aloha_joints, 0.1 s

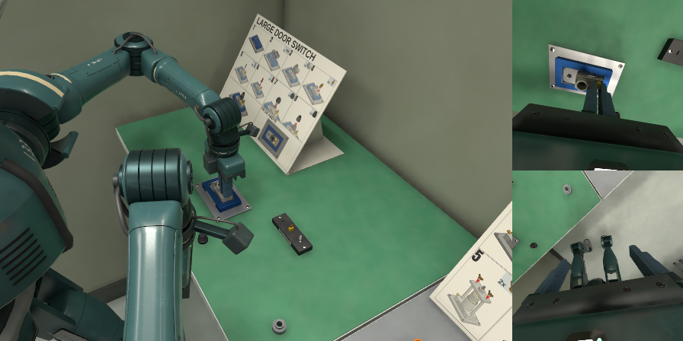R joints 88 31 -61 120 -77 115 -88, 337 -102 229, 0 0 -100, 0 -100 0, 110. L joints 84 66 -93 117 -95 84 77, 395 287 49, -1 0 -100, 44 -90 0, 5. Torso joints 381. Base. Camera 415 -424 721, 5 76 -65, 100 -6 1
[1.472, 1.159, -1.620, 2.037, -1.665, 1.466, 1.340, 0.04, 1.530, 0.538, -1.058, 2.095, -1.341, 2.009, -1.541, 1.00, 0.381, 0.000, 0.000, 0.000]

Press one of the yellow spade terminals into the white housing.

[1.461, 1.157, -1.624, 2.031, -1.674, 1.455, 1.339, 0.00, 1.530, 0.537, -1.059, 2.092, -1.342, 2.009, -1.543, 1.00, 0.381, 0.000, 0.000, 0.000]
